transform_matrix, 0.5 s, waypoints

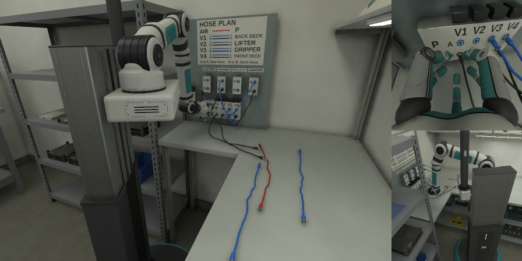R 323 614 131, 55 76 -34, 32 -57 -76, 46, tips 0 -31 147, 29 -10 147, 18 25 147, -18 25 147, -29 -10 146. Base. Camera 224 -713 530, 1 93 -37, 100 -2 -2
matrix: 0.776 0.317 0.546 0.323 -0.305 -0.568 0.764 0.614 0.553 -0.759 -0.344 0.131; gripper: 0.046; thumb: 0.000 -0.031 0.147; index: 0.029 -0.010 0.147; middle: 0.018 0.025 0.147; ring: -0.018 0.025 0.147; little: -0.029 -0.010 0.146
base: 0.000 0.000 0.000

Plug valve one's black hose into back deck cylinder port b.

matrix: 0.673 0.217 0.707 0.290 -0.078 -0.930 0.360 0.452 0.735 -0.298 -0.609 0.143; index: 0.029 -0.009 0.147; middle: 0.018 0.026 0.146; little: -0.029 -0.010 0.147
